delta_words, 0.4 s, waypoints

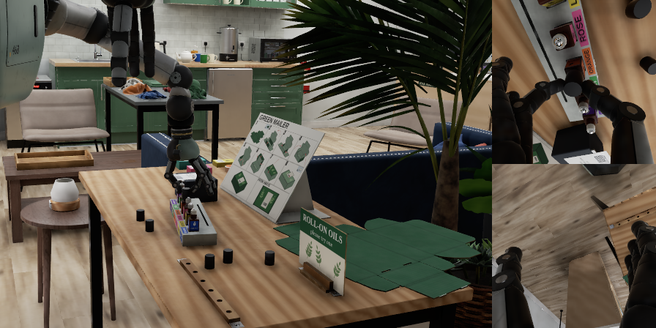R -163 68 854, 0 100 0, -5 0 100, 126, tips 0 -75 145, 23 74 147, 0 74 147, -23 74 147. L -156 461 1674, 8 100 0, -98 8 16, 17, tips 0 17 144, 23 -78 145, 0 -18 146, -23 -78 145. Base. Camera 566, 1 22 97, 100 -3 0

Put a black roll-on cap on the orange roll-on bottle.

R right 0t500500500i500500500m500500500r500500500 L right 1 down 2 away 1 cw 53 close 14t500484493i500500500m500525489r500500500 B500500500
